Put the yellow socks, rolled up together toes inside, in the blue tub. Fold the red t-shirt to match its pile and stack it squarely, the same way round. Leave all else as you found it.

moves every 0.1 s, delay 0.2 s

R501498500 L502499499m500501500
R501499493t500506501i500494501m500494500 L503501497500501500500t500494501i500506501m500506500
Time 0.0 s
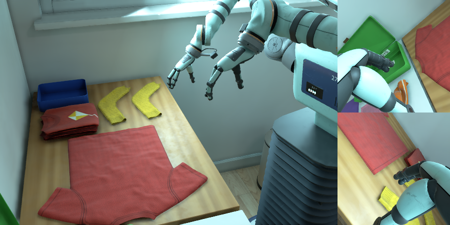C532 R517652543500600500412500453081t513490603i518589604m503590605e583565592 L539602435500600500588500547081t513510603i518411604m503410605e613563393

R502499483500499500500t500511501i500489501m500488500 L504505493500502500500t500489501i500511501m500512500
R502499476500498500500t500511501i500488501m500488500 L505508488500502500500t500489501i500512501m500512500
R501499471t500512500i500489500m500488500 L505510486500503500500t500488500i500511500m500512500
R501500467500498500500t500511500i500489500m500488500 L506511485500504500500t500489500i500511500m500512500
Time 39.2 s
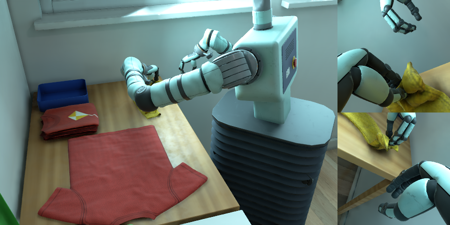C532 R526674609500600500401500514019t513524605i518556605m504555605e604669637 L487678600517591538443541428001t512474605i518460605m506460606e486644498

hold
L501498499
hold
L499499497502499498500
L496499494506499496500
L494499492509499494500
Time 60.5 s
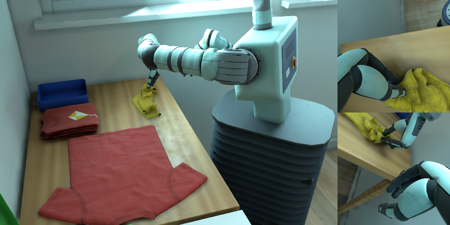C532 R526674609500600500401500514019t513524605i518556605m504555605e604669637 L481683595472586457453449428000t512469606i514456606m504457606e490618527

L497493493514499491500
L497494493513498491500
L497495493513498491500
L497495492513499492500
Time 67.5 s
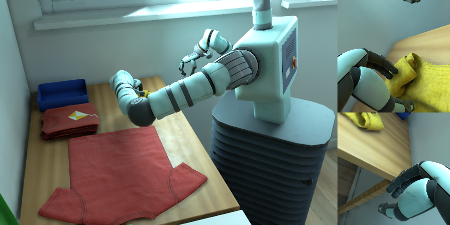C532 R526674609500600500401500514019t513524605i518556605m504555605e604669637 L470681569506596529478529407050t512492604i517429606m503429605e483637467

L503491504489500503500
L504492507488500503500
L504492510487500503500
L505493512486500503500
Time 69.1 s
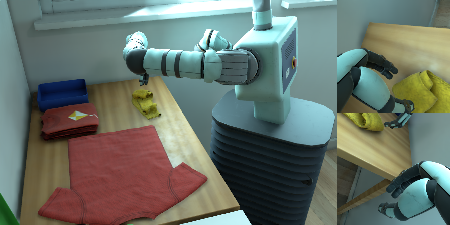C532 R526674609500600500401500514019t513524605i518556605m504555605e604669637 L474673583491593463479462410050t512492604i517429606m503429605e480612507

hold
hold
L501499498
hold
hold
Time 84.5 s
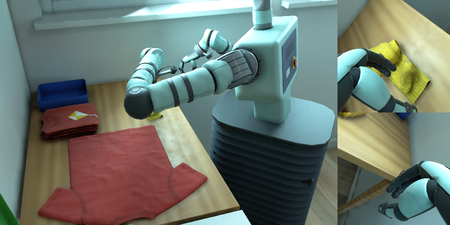C532 R526674609500600500401500514019t513524605i518556605m504555605e604669637 L487669543510595469530467410064t513499604i518422605m503422605e481624464

L487500532493507499500
L487502533493507499500
L487505534493508499500e501506547
L488507531494507500500
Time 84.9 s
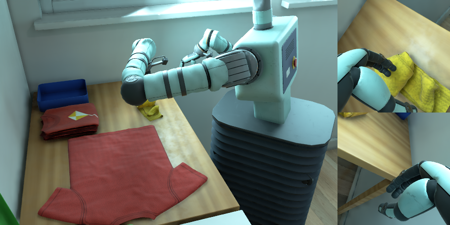C532 R526674609500600500401500514019t513524605i518556605m504555605e604669637 L480669557509590458518457412064t513499604i518422605m503422605e478624484

L493504519496504500500
L498500505
L500499499501500501500
hold
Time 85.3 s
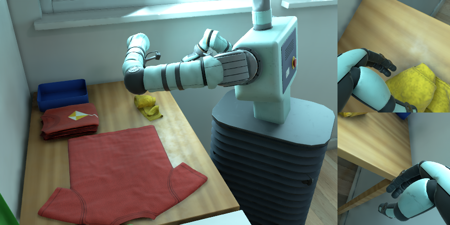C532 R526674609500600500401500514019t513524605i518556605m504555605e604669637 L476671567507586450510449414064t513499604i518422605m503422605e479625496

L501500499
L501505499499501500500
L501510500
L500514500498501500500
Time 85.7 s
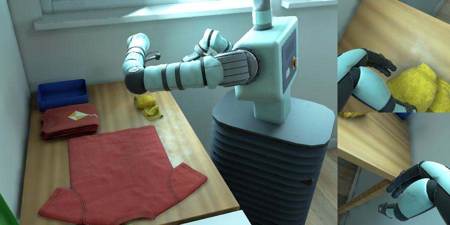C532 R526674609500600500401500514019t513524605i518556605m504555605e604669637 L476671567506587450510450414064t513499604i518422605m503422605e479625496

L500516500497502500500
L501515500
L501512500499501500500
L501506499499501500500
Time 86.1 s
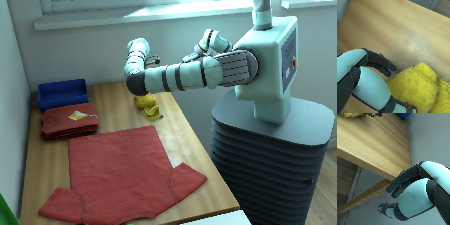C532 R526674609500600500401500514019t513524605i518556605m504555605e604669637 L476678567505585447508447416064t513499604i518422605m503422605e480629498

hold
hold
L501499498498500500500t500497500i500503500m500503500
L501500496496500500500t500491500i500509500m500509500
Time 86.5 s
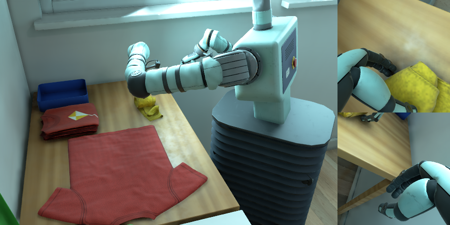C532 R526674609500600500401500514019t513524605i518556605m504555605e604669637 L476681568504584446507446416064t513499604i518422605m503422605e481631499

L501500496495500500500t500488500i500513500m500512500
L501500496495500500500t500488500i500513500m500512500
L501499496496500500500t500489500i500512500m500512500
L501499496496500500500t500490500i500512500m500512500
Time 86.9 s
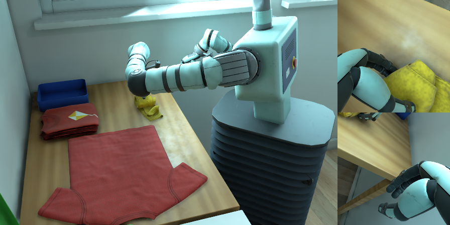C532 R526674609500600500401500514019t513524605i518556605m504555605e604669637 L476682566505581442507441419049t513492605i518430605m503430605e481630500

L501500496496500500500t500490500i500512500m500512500
L501501496497500500500t500490500i500505500m500510500
L502500497497500500500t500491500i500506500m500505500
L502500497497500500500t500496500m500503500
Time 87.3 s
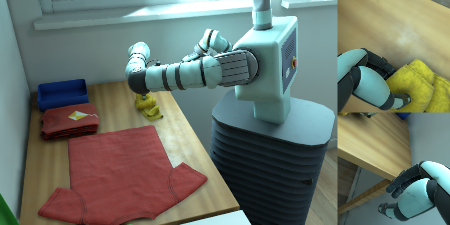C532 R526674609500600500401500514019t513524605i518556605m504555605e604669637 L476682565505577436506436423023t513480605i518445605m503444605e481629502

L501500497497500499500i500502500
L501500497497500500500t500493498i500505498m501504499
L501500498498500500500t501487496i500508497m501506498
L501500498498500500500t501486495i499509497
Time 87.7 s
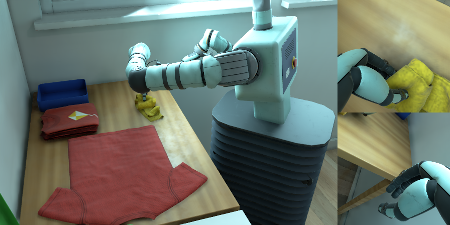C532 R526674609500600500401500514019t513524605i518556605m504555605e604669637 L476683564505574432506432427013t513474605i518449606m503449605e481628504

L501500498t501488496
L500500498499500500500
L500501498
Lt501490497i500507498
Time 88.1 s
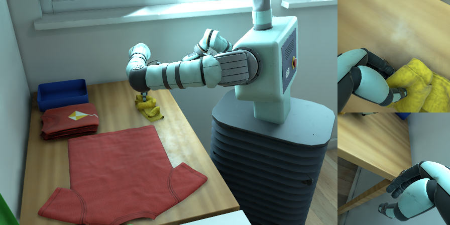C532 R526674609500600500401500514019t513524605i518556605m504555605e604669637 L477684563505572431506430428008t513471604i517451605m504452605e481628504

L501500499499500500500i500506498
L501500499t501491497m500503499
L501500499t501492497i500505498
L501500498t501493498i500504499
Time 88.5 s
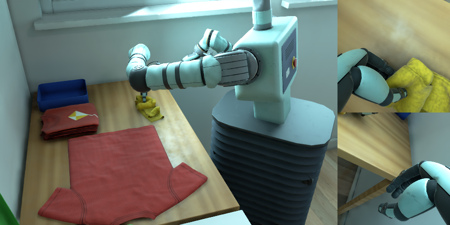C532 R526674609500600500401500514019t513524605i518556605m504555605e604669637 L477684563506571430506430429008t513472604i517451605m504452605e481628505

L501500498m500502499
Lt501491497i500505498m500503499
Li500505498
hold
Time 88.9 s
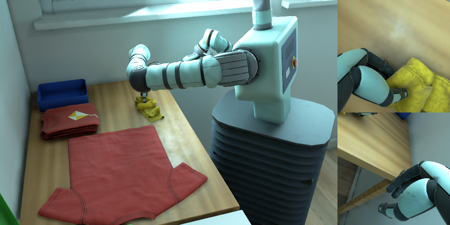C532 R526674609500600500401500514019t513524605i518556605m504555605e604669637 L477685563506571430506429429008t513472604i517451605m504452605e482629505

hold
Lt501489497i499506498
Lt501488497
Li500507498m500503499
L501499498
Lt501490497i500506498
Lt501492498i499505499m500503499
Lt500494498i499503499m500502499
Lt500495499
L500496498504499500500t500496499i500502499m500501500
L500491496512498501500t500496499
